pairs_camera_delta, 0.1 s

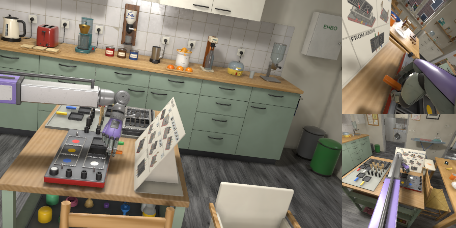R -251 158 1392, -23 91 35, -1 36 -93, 29, tips 15 26 122, 24 70 123, 7 70 123, -8 31 77, -18 31 68. Base. Camera 1580, 17 -92 -34

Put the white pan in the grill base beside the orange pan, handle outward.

position x=+0 y=-1 z=+0 grip=-1 thumb thumb_x=+0 thumb_y=+0 thumb_z=+0 index index_x=+0 index_y=+0 index_z=+0 middle middle_x=+0 middle_y=+0 middle_z=+0 ring ring_x=-1 ring_y=+1 ring_z=+1 little little_x=+0 little_y=+1 little_z=+3 | base forward=+0 left=+0 turn_left=+0.0
